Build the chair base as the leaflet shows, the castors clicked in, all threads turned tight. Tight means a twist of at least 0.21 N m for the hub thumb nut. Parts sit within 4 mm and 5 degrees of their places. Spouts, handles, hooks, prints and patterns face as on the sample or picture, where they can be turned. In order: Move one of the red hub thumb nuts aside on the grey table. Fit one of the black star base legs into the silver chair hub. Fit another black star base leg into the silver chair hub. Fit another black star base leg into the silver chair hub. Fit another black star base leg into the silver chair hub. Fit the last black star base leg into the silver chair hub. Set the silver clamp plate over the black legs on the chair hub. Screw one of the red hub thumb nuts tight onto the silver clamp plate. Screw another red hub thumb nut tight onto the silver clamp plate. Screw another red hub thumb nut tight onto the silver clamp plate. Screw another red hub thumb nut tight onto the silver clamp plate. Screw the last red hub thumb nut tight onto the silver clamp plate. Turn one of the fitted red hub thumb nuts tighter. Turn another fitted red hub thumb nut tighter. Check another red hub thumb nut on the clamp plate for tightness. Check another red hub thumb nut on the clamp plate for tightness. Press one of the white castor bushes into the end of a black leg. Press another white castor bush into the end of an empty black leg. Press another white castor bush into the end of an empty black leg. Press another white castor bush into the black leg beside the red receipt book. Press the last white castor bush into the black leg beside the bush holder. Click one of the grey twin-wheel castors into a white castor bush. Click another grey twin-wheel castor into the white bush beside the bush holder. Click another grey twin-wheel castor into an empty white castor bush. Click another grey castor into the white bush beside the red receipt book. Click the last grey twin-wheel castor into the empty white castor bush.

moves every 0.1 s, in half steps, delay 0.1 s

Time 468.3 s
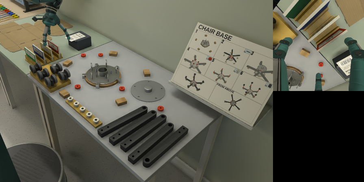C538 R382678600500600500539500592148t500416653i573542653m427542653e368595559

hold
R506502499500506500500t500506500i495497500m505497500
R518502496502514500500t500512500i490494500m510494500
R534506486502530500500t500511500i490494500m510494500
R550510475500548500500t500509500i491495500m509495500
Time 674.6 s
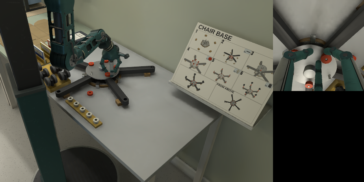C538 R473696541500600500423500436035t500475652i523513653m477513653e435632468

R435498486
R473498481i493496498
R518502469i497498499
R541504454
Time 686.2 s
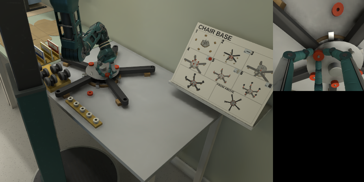C538 R469696536500600500430500572033t500475652i520512651m478513652e441633485

hold
Ri501500500
R500498500t500499501i503501501m499500501
R500496500500496500500t500498501i503502501
R500492500500488500500
R497478497500476500500t500498500i502501501
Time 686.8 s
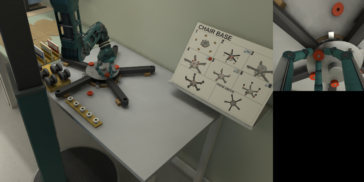C538 R469696536500600500430500571037t500474652i522513652m476514652e441633485

R492458494500460500500
R485454487500448500500
R478462476500442500500
R473480469500438500500
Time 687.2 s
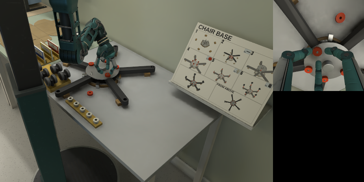C538 R468689535500600500413500550040t500472652i524514652m476514653e440633479

R470496466500436500500
R467508464500436500500
R467516462500438500500
R469522462500438500500
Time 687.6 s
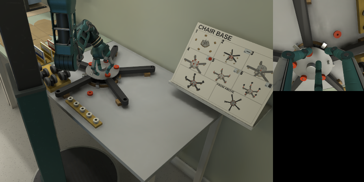C538 R461687528500600500400500505040t500472652i524514652m476514653e439632463

R469526462500438500500
R467528460500438502500
R467528460500438502500
R469528462500440502500
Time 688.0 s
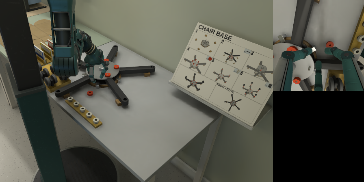C538 R454692520501600499408500460040t500472652i524514652m476514653e443627448

R472526465500444502500
R477522472502454500500
R485516481502468500500
R491510488500482502500
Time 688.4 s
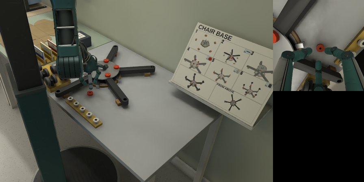C538 R448697513501600500432500427040t500472652i524514652m476514653e450622438

hold
hold
R498498500500500500500
hold
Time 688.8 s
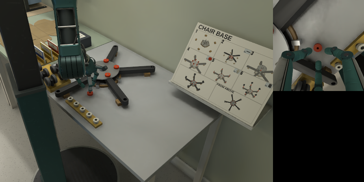C538 R447699511500600500438500422040t500472652i524514652m476514653e451620436

R500500500
R502502502500498500500
R504504501500492500500
R502518502500490500500
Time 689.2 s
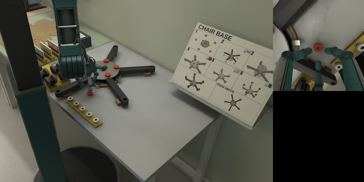C538 R447699511500600500439500421040t500472652i524514652m476514653e451620436

R502544502500490500500
R502554502500492500500
R502546502
R500528500
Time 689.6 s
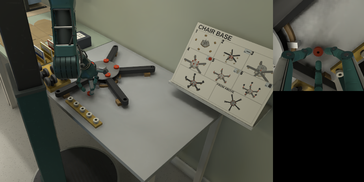C538 R448706511500600500444500417040t500472652i524514652m476514653e447622437

R500512500
hold
hold
Rt500505500i495497500m505497500
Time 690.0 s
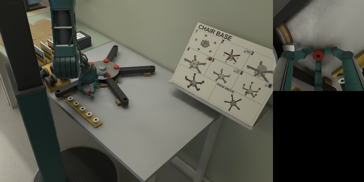C538 R448710511500600500445500417040t500472652i524514652m476514652e446622438

Rt500511500i490494500m510494500
Rt500512500i490494500
Rt500504499i495497498m505497498
Rt500508495i488493493m512493493
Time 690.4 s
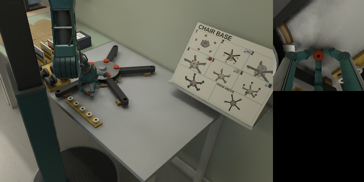C538 R448710512500600500445500417027t500479653i519511653m481511653e446622438

Rt500514492i481489488m519489488
Rt500515492i481489488
Rt500514493i481489489
hold
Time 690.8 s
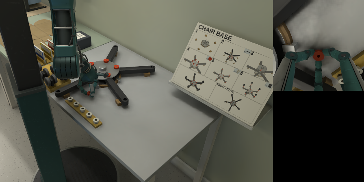C538 R448710511500600500445500417025t500479652i518510652m482510652e446622438

hold
R500488500
R500474500
R500460500
R500448498500498500500
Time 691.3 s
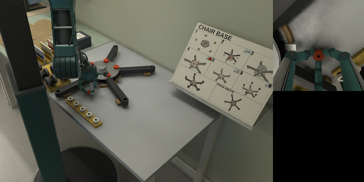C538 R448707512500600500445500417025t500479651i518510652m482510652e446622438

R500432502
R500420510500496500500
R497418531500490500500
R496428554500482500500
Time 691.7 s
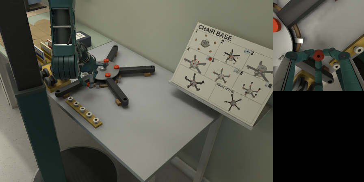C538 R448693512500600500446500416025t500479651i518510652m482510652e446620434

R495454579500478500500
R494478594498476500500
R494494594498478500500
R496500583500482500500
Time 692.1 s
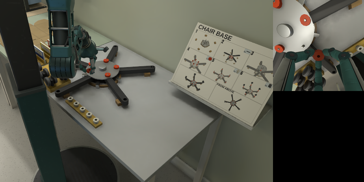C538 R447683527500600500459500409025t500479651i518510652m482510652e441626445

R498512554500490502500
R497520525500496502500
R497514507502498500500
hold
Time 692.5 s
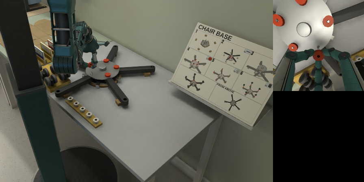C538 R446685540499600499467499406025t500479651i518510652m482510652e440630457

hold
hold
hold
hold
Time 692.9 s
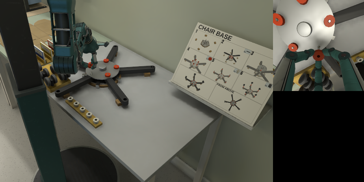C538 R446685540500600500468500405025t500479651i518510652m482510652e440630457

R502500500
hold
R502500498
hold
